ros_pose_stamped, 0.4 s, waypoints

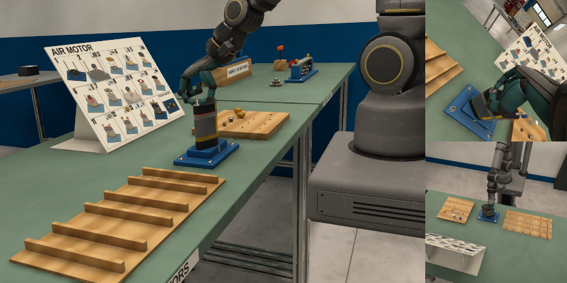R 454 8 124, 1 5 -100, 100 1 1, 6, tips 15 25 90, 15 50 92, 5 38 54. Base. Camera 50 783 306, 41 -86 -29, -91 -42 -5
pose: {position: {x: 0.4542, y: 0.0076, z: 0.1238}, orientation: {x: -0.703, y: -0.711, z: -0.019, w: 0.014}}
gripper: {position: 0.0060}
thumb: {thumb_x: 0.0148, thumb_y: 0.0253, thumb_z: 0.0904}
index: {index_x: 0.0152, index_y: 0.0500, index_z: 0.0922}
middle: {middle_x: 0.0054, middle_y: 0.0378, middle_z: 0.0539}
base: {forward: 0.0000, left: 0.0000, turn_left: 0.000}

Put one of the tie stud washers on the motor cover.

pose: {position: {x: 0.4548, y: 0.0079, z: 0.1249}, orientation: {x: -0.703, y: -0.711, z: -0.019, w: 0.014}}
gripper: {position: 0.0055}
thumb: {thumb_x: 0.0153, thumb_y: 0.0248, thumb_z: 0.0904}
middle: {middle_x: 0.0054, middle_y: 0.0379, middle_z: 0.0538}
